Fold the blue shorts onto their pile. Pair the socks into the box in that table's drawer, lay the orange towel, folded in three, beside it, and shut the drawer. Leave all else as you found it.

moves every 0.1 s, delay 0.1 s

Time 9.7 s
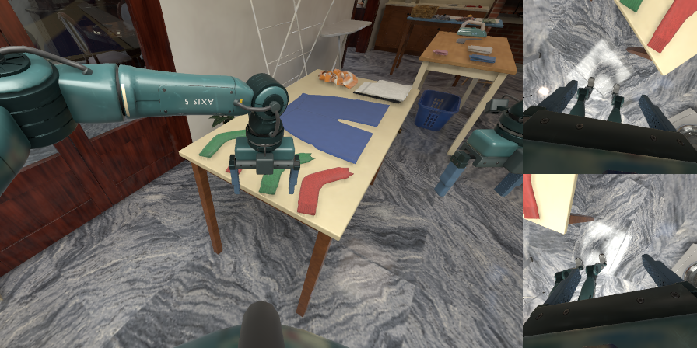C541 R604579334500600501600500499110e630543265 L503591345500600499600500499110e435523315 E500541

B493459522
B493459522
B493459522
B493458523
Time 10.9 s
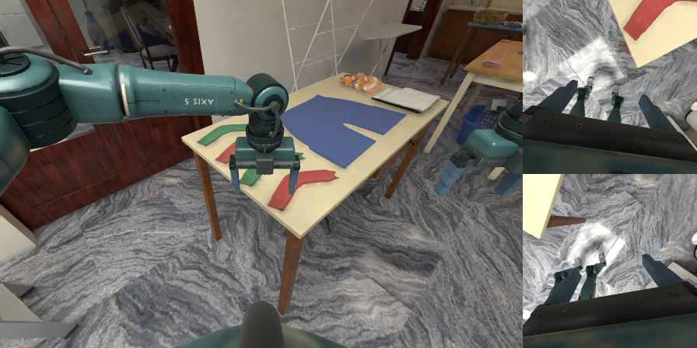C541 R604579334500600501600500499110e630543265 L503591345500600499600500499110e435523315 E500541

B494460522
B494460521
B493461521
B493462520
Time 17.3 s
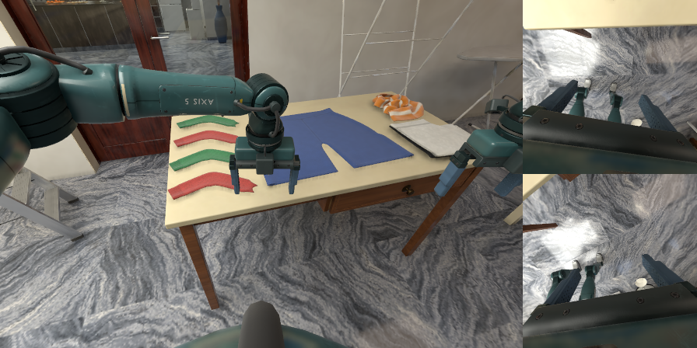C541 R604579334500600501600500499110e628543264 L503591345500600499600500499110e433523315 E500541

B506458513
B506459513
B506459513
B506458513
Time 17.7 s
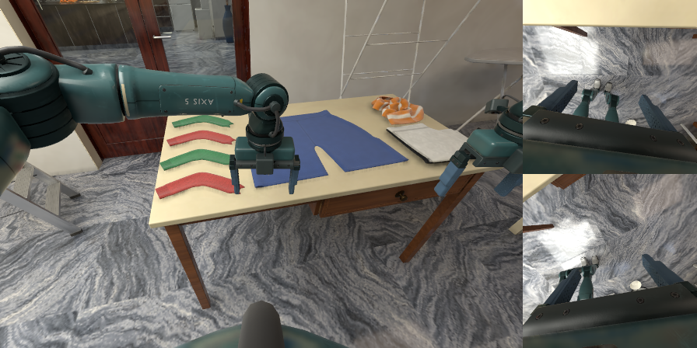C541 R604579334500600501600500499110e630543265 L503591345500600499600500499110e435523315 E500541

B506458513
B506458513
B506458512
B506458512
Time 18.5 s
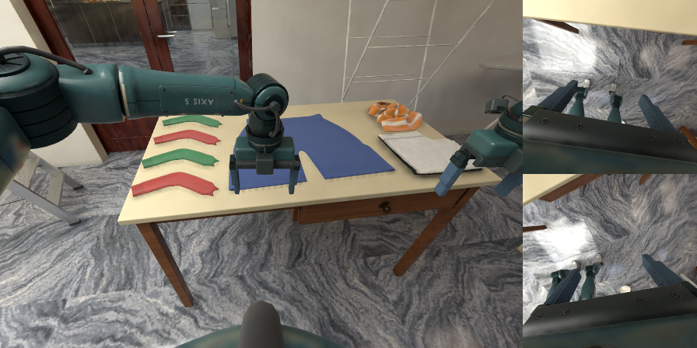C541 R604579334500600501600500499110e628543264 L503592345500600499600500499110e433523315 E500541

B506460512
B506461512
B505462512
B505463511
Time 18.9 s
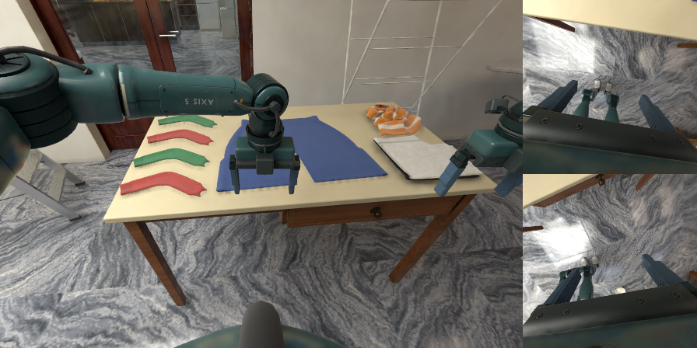C541 R604579334500600501600500499110e630543265 L503592345500600499600500499110e435523315 E500541

B505463511
B505464511
B505465511
B505467510
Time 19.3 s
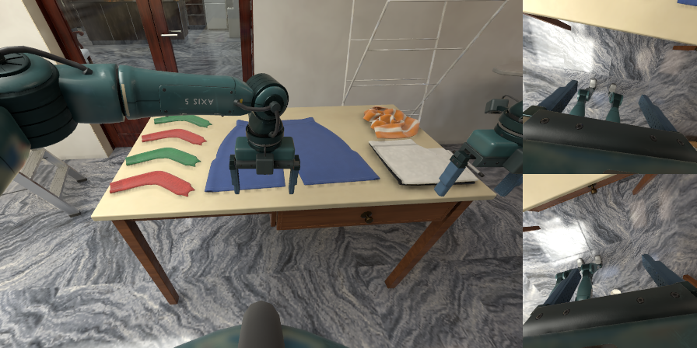C541 R604579334500600501600500499110e630543265 L503592345500600499600500499110e435523315 E500541

B505468510
B505469510
B504470509
B504471509
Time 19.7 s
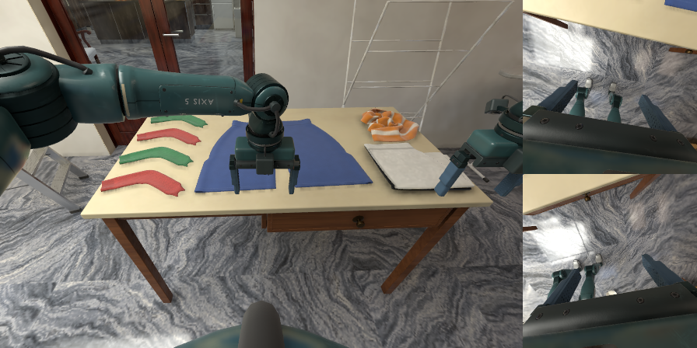C541 R604579334500600501600500499110e630543265 L503592345500600499600500499110e435523315 E500541

B504472508
B504474508
B503475508
B503477507
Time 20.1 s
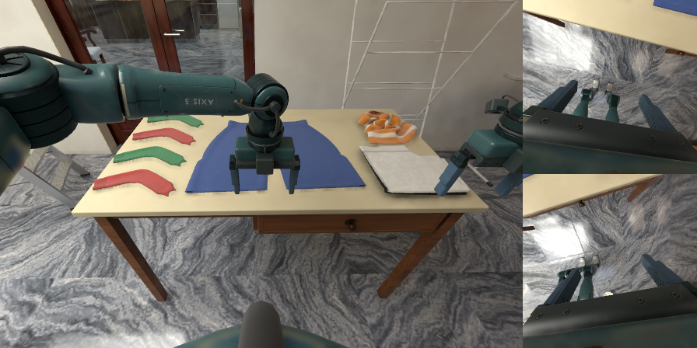C541 R604579334500600501600500499110e630543265 L503592345500600499600500499110e435523315 E500541

B503478506
B503479506
B503481506
B503483506
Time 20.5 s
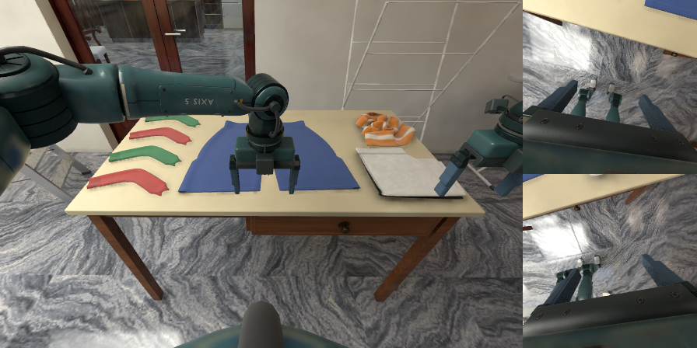C541 R604579334500600501600500499110e630543265 L503592345500600499600500499110e435523315 E500541

B502484505
B502486505
B502487504
B501489503
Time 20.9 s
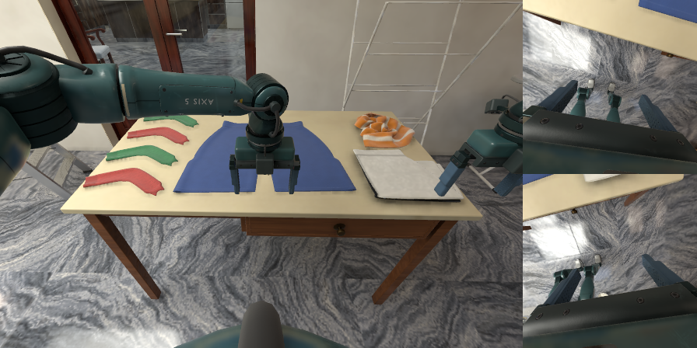C541 R604579334500600501600500499110e630543265 L503591345500600499600500499110e435523315 E500541

B501490503
B501492502
B501494502
B501496501
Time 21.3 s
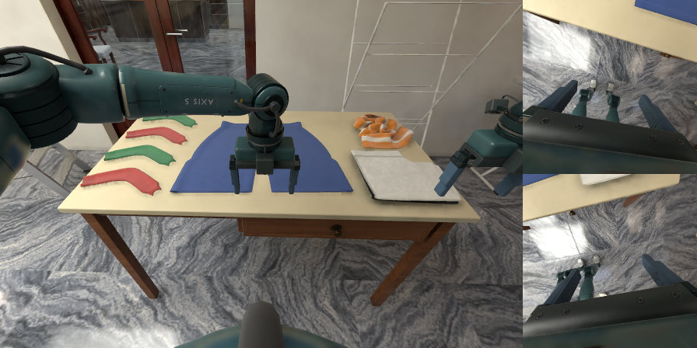C541 R604579334500600501600500499110e630543265 L503592345500600499600500499110e435523315 E500541

hold
hold
hold
R500501500 L500501500
R500505500e500505500 L500505500e500505500
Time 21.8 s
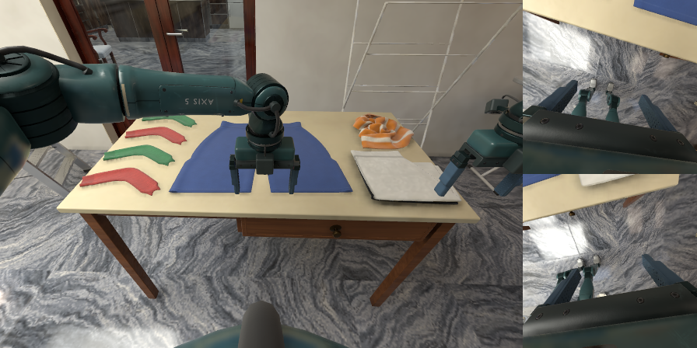C541 R604579334500600501600500499110e630543265 L503591345500600499600500499110e435523315 E500541

R500513500e500513500 L500513500e500513500
R500521500e500520500 L500521500e500520500
R500526500e500523499 L500526500e500524500
R500527500e500524499 L500527500e500525500
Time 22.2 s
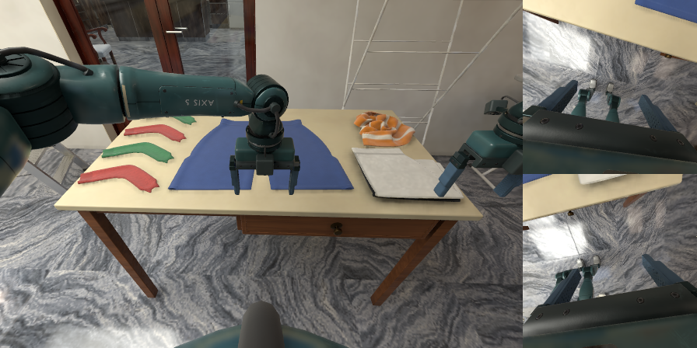C541 R604580334500600501600500499110e630544265 L503592345500600499600500499110e435525315 E500541

R500525500e500523500 L500525500e500524500
R500523500e500523500 L500523500e500523500
R500520500e500522500 L500520500e500522500
R500515500e500520501 L500514500e500518499
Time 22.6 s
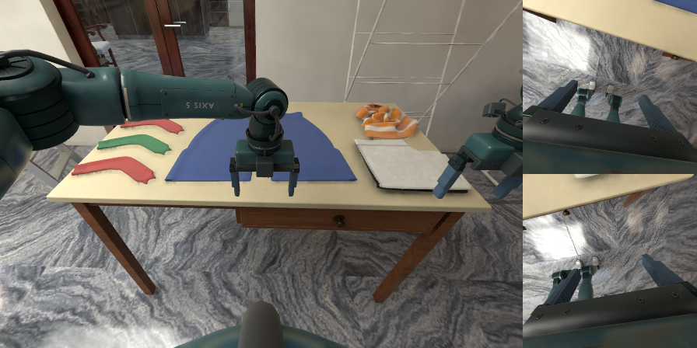C541 R604580334500600501600500499110e630543265 L503593345500600499600500499110e435524315 E500541

Re500512500 L500506500
hold
hold
hold
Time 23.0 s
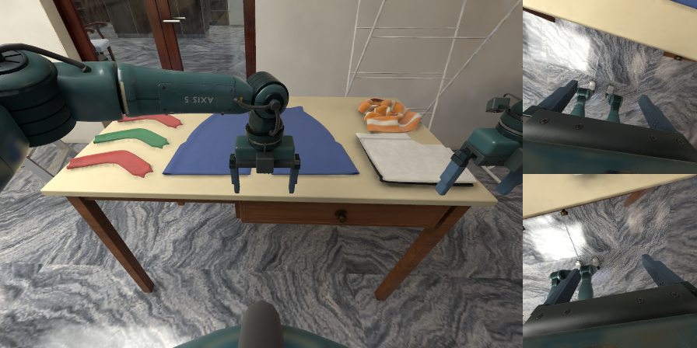C541 R604578334500600501600500499110e630543265 L503591345500600499600500499110e435523315 E500541

hold
hold
B503502496
B508507490
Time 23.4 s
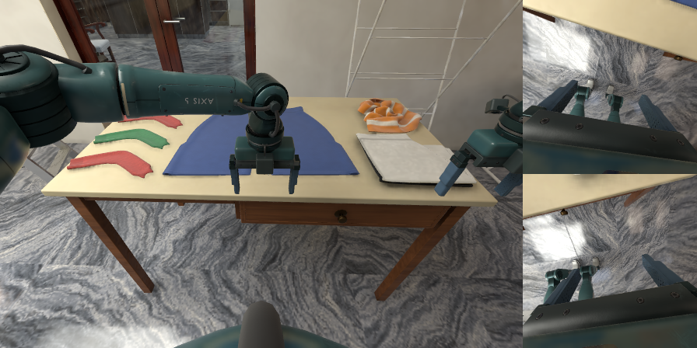C541 R604579334500600501600500499110e630543265 L503591345500600499600500499110e435523315 E500541

B514512483
B520517476
B525521469
B530525463
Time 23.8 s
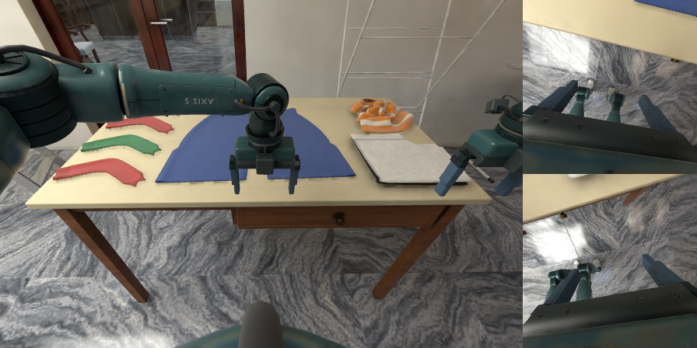C541 R604579334500600501600500499110e630543265 L503591345500600499600500499110e435523315 E500541

B534529458
B538531454
B541533451
B543535448
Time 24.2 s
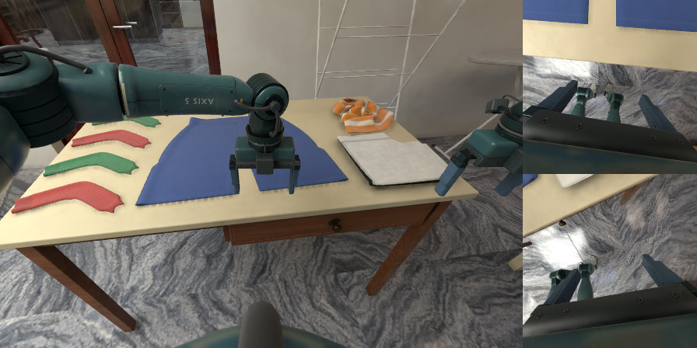C541 R604578334500600501600500499110e630543265 L503591345500600499600500499110e435523315 E500541

B544535447
B544535447
B544535447
B542534449
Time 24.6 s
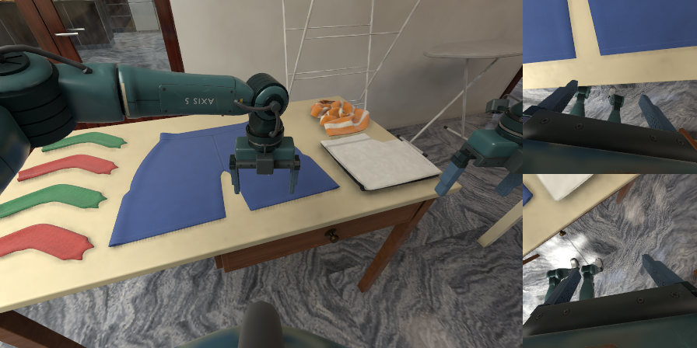C541 R604579334500600501600500499110e630543265 L503591345500600499600500499110e435523315 E500541

B540533451
B537531455
B533527460
B529524464
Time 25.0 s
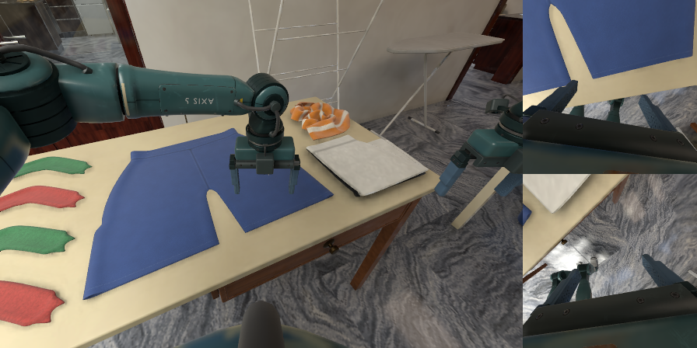C541 R604579334500600501600500499110e630543265 L503591345500600499600500499110e435523315 E500541

B524520471
B518515478
B512510485
B506506492
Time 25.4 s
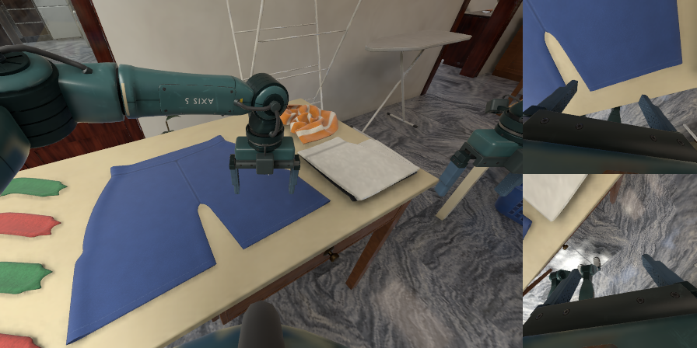C541 R604579334500600501600500499110e630543265 L503591345500600499600500499110e435523315 E500541

hold
hold
hold
hold
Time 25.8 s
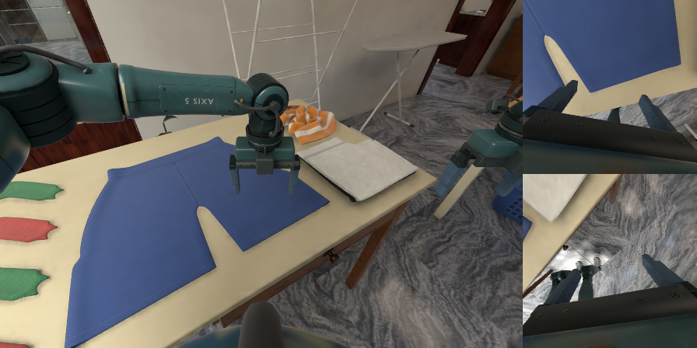C541 R604579334500600501600500499110e630543265 L503591345500600499600500499110e435523315 E500541

hold
E502500
E519501
E547503
E575505
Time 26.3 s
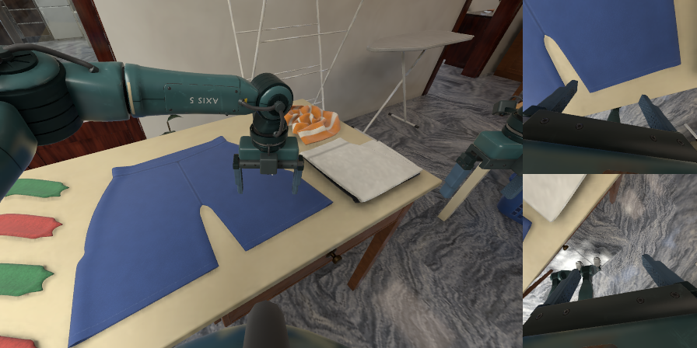C541 R610579327500600501600500493110e632543256 L510591345500600499600500492110e441523319 E504542

E587506
E577505
hold
hold
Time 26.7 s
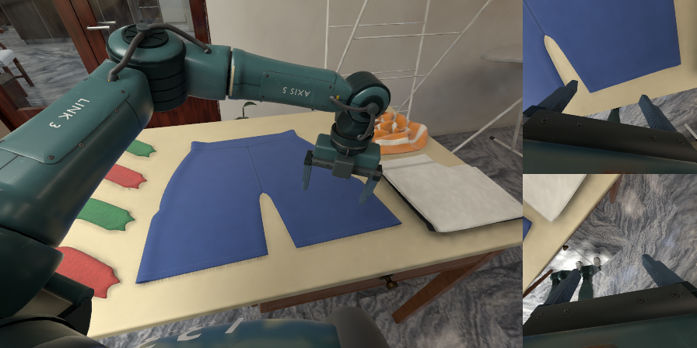C542 R635578287500600501592500461110e632542213 L546591336500600499592500461110e471523334 E522543

hold
hold
hold
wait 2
B499501502
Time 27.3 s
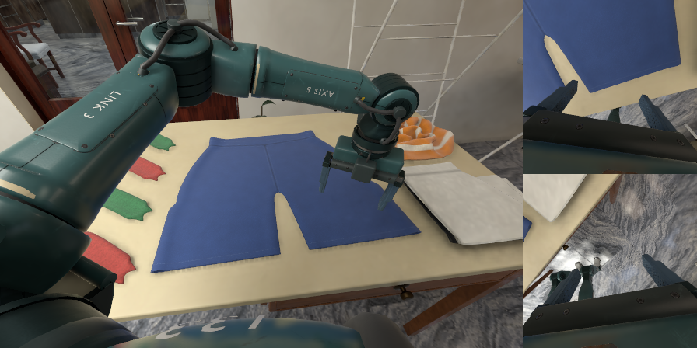C542 R636578283500600501591500458110e632542210 L549591335500600499591500458110e474523334 E524543

B497505509
B493512520
B489519533
B484526544
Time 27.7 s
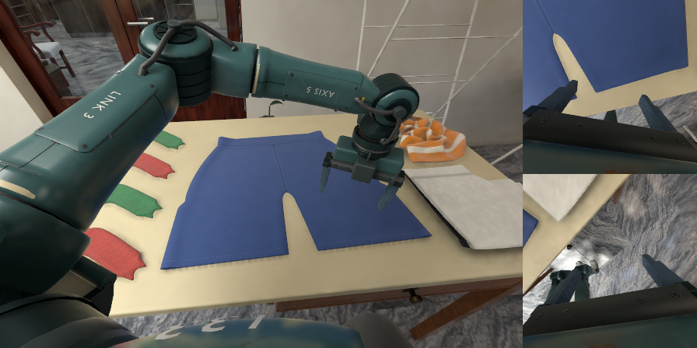C542 R636578283500600501591500458110e631542210 L548591335500600499591500458110e474523334 E524543

B482530551
B480532555
B480531555
B481530553
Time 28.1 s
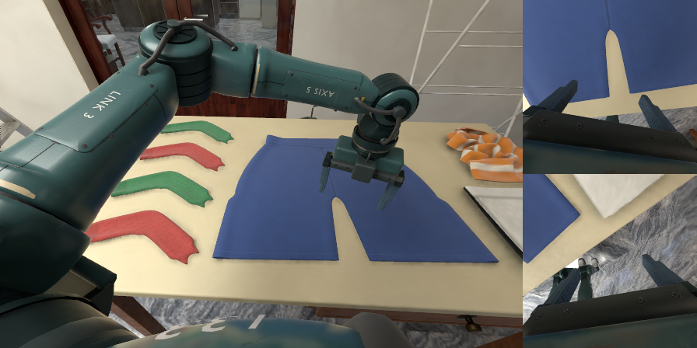C542 R636578283500600500591500458110e632542210 L549591335500600499591500458110e474523334 E524543

B484527546
B487522538
B491515526
B496507513
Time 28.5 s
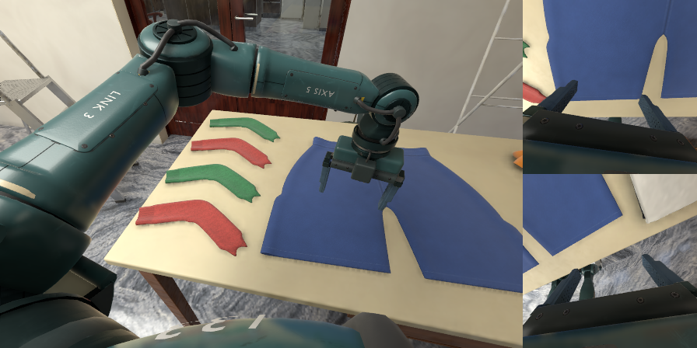C542 R636578283501600500591500458110e632542210 L549591335500600499591499458110e474523334 E524543

hold
hold
hold
hold
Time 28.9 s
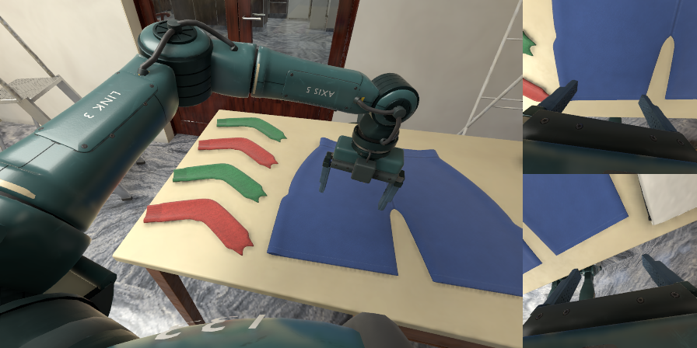C542 R636578283500600501591500458110e631542210 L548591335500600499591500458110e474523334 E524543

hold
hold
R496500503 L495498506501499500500
R490500506500499500496 L489496512502499500496
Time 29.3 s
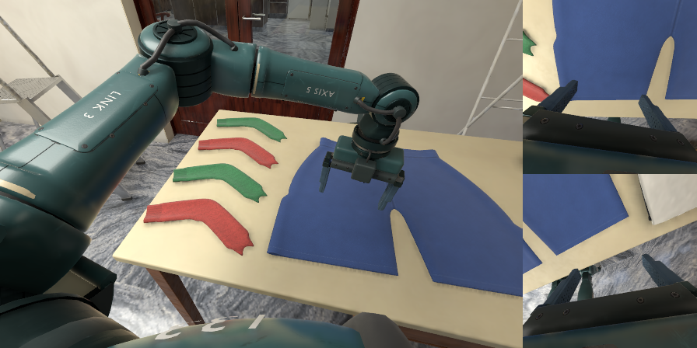C542 R635578283500600501591500458110e631542210 L548591336500600500591500459110e473522335 E524543

R484500509501499500500 L481494520503498500500
R480500512501499500496 L476493525503498500492
R474501515501498500500 L471491532504497500500
R469501518502498500496 L466490536506496500496
